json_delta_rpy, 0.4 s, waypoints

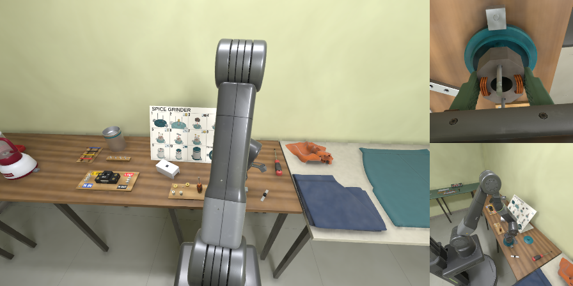R 439 -62 55, 1 24 -97, -100 0 -1, 54. Base. Camera -83 3 738, 76 3 -64, 4 -100 0

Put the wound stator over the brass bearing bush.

{"arm": {"position": {"x": -0.1, "y": -0.2, "z": -0.7}, "rotation": {"roll": 0.4, "pitch": 0.1, "yaw": 0.0}, "grip": 0.58}, "base": {"forward": 0.1, "left": 0.0, "turn_left": 0.0}}
